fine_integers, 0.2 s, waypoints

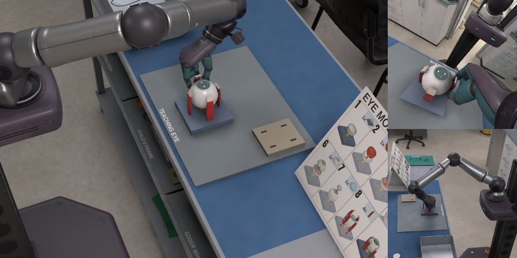R 520 -59 81, -3 -19 -98, -100 3 2, 7, tips 15 31 124, 15 62 126, 6 45 63, -10 42 56, -22 42 51. Base. Camera 33 -1201 1295, 26 61 -75, 92 -39 -1
51975,-5934,8141,20805,-21419,1720,701,1534,3122,12419,1526,6185,12571,616,4460,6349,-1029,4186,5594,-2182,4156,5088,0,0,0

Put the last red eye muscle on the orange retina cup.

51933,-5907,7875,20807,-21420,1722,0,1614,4597,12008,1723,4801,12068,610,4461,6338,-1003,4173,5651,-2129,4117,5131,4,2,0
